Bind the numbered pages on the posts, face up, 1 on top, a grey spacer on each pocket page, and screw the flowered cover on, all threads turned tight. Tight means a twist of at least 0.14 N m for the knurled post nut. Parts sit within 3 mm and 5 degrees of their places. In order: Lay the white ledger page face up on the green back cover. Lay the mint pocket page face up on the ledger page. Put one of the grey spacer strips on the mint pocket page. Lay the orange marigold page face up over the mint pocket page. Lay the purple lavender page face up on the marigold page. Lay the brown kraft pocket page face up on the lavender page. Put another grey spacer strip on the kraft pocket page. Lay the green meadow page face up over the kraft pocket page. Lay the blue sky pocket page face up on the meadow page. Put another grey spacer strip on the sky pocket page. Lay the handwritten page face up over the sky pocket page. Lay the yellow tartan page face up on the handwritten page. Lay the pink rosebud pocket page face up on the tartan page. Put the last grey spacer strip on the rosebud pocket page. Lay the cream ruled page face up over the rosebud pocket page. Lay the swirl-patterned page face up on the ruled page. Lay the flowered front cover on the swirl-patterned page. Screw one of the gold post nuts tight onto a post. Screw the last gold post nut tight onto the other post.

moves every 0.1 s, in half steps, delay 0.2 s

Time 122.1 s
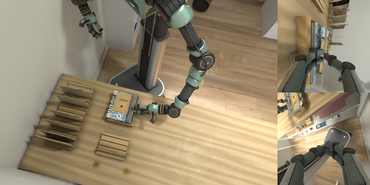C565 R452763469540584464424552539007t500488645i512512647m488512646e487721544 L509790359406531514469405505000t500508644i512494646m488494646e587710395

hold
hold
Lt500489495i500510496m500508497
Lt500500499i500501500m500501500
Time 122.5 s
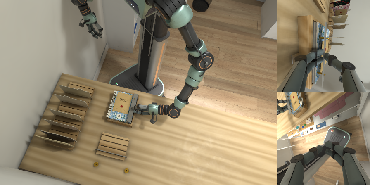C565 R452763469540584464424552539007t500488645i512512647m488512646e487721544 L509790359406532514469405505000t500508644i512494646m488494646e586710395

Lt500501500i500499500m500499500
Lt500502500i500498500m500498500
hold
hold
hold
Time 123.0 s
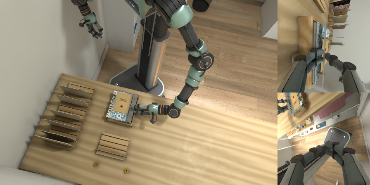C565 R452763469540584464424552539007t500488645i512512647m488512646e487721544 L509790359406532514469405505001t500511645i512492647m488493646e586710395

Lm500498500
L507498500
L521496497
L534486492
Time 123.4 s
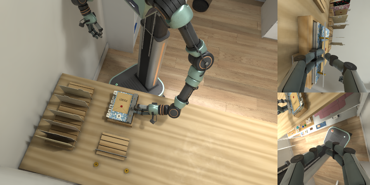C565 R452763469540584464424552539007t500488645i512512647m488512646e487721544 L509790359406532514469405505002t500511645i512491647m488492646e586710395

L544470488t500499500i500498500m500499500
L543462491t500500501
L535464493t500501501i500498500m500499501
L521474497m500499501
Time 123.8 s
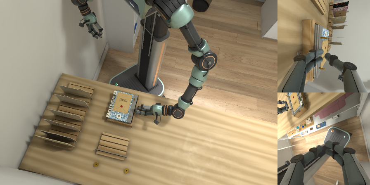C565 R452763469540584464424552539007t500488645i512512647m488512646e487721544 L515788357406532514469405505003t500511645i512491647m488490646e590706393

Lt500501500i500499500
Lm500499500
hold
hold
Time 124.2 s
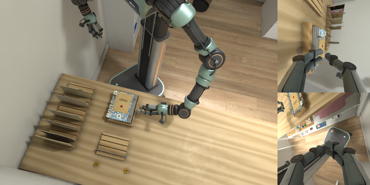C565 R452763469540584464424552539007t500488645i512512647m488512646e487721544 L521782356406532514469405505006t500512645i512489647m488489647e595700391

B500500502
B501499509
B501497519
B502496530
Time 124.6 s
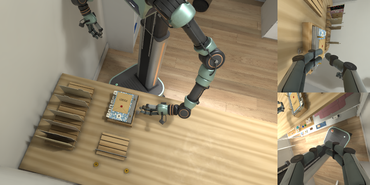C565 R452763469540584464424552538007t500488645i512512647m488512646e487721543 L521782356406532513469405505007t500512645i512489647m488488647e595700391

B503495539
B504493549
B505492556
B505492564
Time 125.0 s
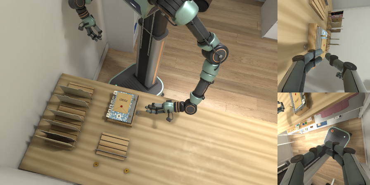C565 R451763464543584468421552531007t500488645i512512647m488512646e480721541 L530782358405532504468405502007t500512645i512489647m488488647e600700399

B506491571
B506490576
B507489579
B507489582
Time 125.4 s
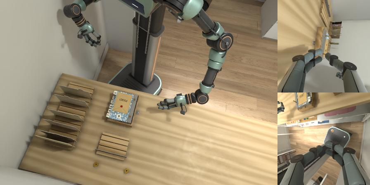C565 R450763452548584477416552515007t500488645i512512647m488512646e465721535 L549782364406532486469405496007t500512645i512489647m488488647e609700416

B507489582
B506489583
B506490581
B506490577
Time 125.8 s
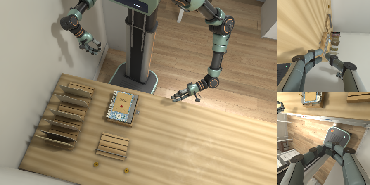C565 R452763439553584489415552494007t500488645i512512647m488512646e447721522 L569782376412532464470405489007t500512645i512489647m488488647e615700441

B506490574
B506491570
B505492561
B505493555
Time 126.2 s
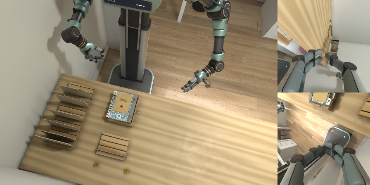C565 R458763427554584501418552475007t500488645i512512647m488512646e433721506 L586783392423532445474405482007t500512645i512489647m488488647e616700467

B504494547
B503495538
B502496527
B501498516
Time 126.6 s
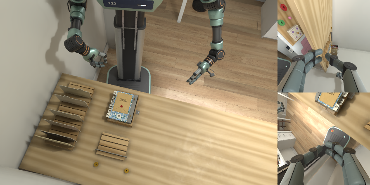C565 R463763419553584510423552463007t500488645i512512647m488512646e426721493 L595782405432532434477405478007t500512645i512489647m488488647e612700484

B500499508
hold
hold
hold
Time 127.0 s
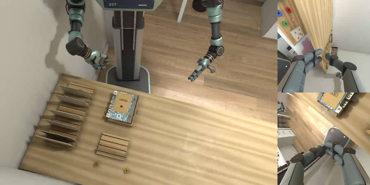C565 R464763417552584512425552460007t500488645i512512647m488512646e424721489 L597782409435532431478405477007t500512645i512489647m488488647e611700490

hold
R488500484498496501500 L489500493495506496500
R477500465496490505500 L478500485489514493500
R460500440493484508500 L464500474483524487500
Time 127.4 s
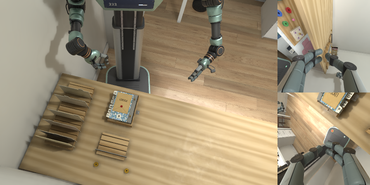C565 R464763417552584512425552460007t500488645i512512647m488512646e424721489 L596783409435532431477405478007t500512645i512489647m488488647e611700490

R449500421493478511500 L451500464477534484500
R442500409492474514500 L443502457473540481500
R440500405489474513500 L441502458472540479500
R439498406489474513500 L441502458471542478500
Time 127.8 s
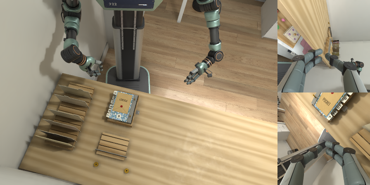C565 R457763406546588514427546449007t500488645i512512647m488512646e419725475 L590783404427530439467406494007t500512645i512489647m488488647e608705485

R438498409490474515500 L442500460471542478500
R440498408490472515500 L442500460471540478500
R441500407489472513500 L439500459470542480500
R441500407487474514500 L439500459470542480500
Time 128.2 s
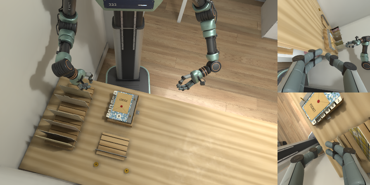C565 R443764383533593515436534431007t500488645i512512647m488512646e415726454 L575784394415532459455416529007t500512645i512489647m488488647e603713475

R439500406488474516500 L438500457471542478500
R441498410488474516500 L439500459471540478500
R441498410487472514500 L439500459471542478500
R441498410489472513500 L440500461471542478500
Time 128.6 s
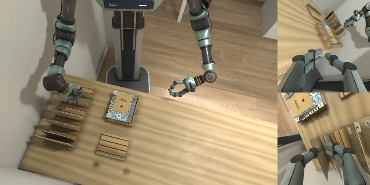C565 R430764362521597514448523417007t500488645i512512647m488512646e416723435 L562784385410538478457432559007t500512645i512489647m488488647e597719464

R441500410489474513500 L439498459469542479500
R441500410487474514500 L437500460469542479500
R445500416487476514500 L437500460471542478500
R458498436491480512500 L437500460471540478500
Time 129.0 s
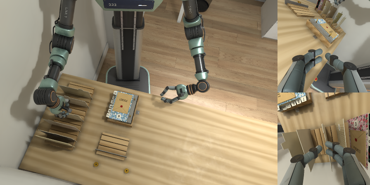C565 R417764342509599509464512407007t500488645i512512647m488512646e417717418 L550785376413550496470454584007t500512645i512489647m488488647e587723452

R471496459493486508500 L437498460469542479500
R487498482 L439498463471542478500
R495498496 L438498462471542478500
L438500462472540479500
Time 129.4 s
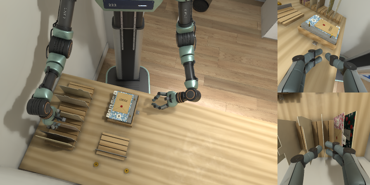C565 R410764330502600505475506403007t500488645i512512647m488512646e418709407 L538786368421561507489474596007t500512645i512489647m488488647e575725440

L446500467473536481500
L457498474479528484500
L472498484487518489500
L487498494493510495500
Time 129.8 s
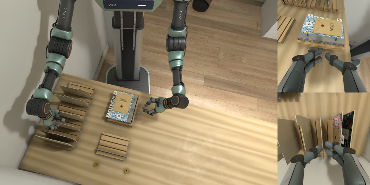C565 R409765329501600504476505403007t500488645i512512647m488512646e418709406 L525786359436576515518496598007t500512645i512489647m488488647e561724430

L497498499
hold
hold
hold
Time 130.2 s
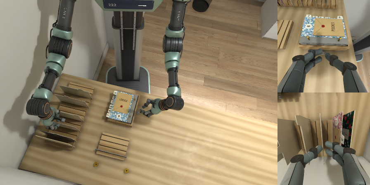C565 R409764329501600504476505403007t500488645i512512647m488512646e418709406 L522786358440579515525500597007t500512645i512489647m488488647e556723427

hold
R501496502 L502500503
L504500502
R503496501 L504498502
hold
R501498502
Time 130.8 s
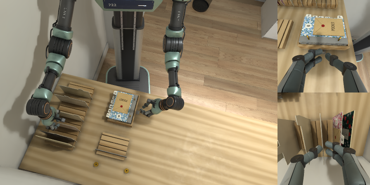C565 R409764329501600504476505403007t500488645i512512647m488512646e418709406 L522786358440579515524500597007t500512645i512489647m488488647e556723427

hold
R501504506500498500500
R502514511500496500500
R501524513
R502534511
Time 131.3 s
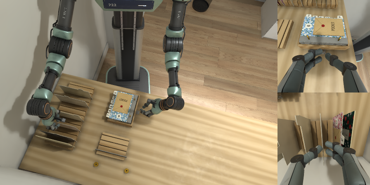C565 R409765329501600504476505403007t500488645i512512647m488512646e418709406 L523786358440579515524500597007t500512645i512489647m488488647e557723427

R502536508t500501500i500498500m500499500
R503534505t500505498i500495498m500496499
R502522503t500504500i500495500m500495500
R502508503t500504500i500496500
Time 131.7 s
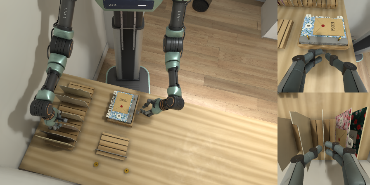C565 R409773331501600505477505403006t500488645i512511647m488512646e419710408 L523786358440579515524500597007t500512645i512489647m488488647e557723427

Ri500499501m500496501
Rt500499500i500499500m500499500
Rt500508496i500492497m500493497
Rt500517491i500486493m500487493
